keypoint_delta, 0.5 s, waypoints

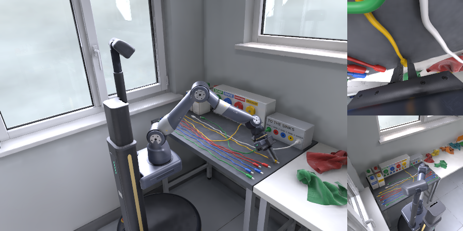R 483 795 1086, 39 75 -54, 81 -1 58, 14. Base. Camera 812, -3 42 91, 100 6 0

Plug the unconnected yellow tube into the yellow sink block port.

R503462501512505514488506500 B500500500
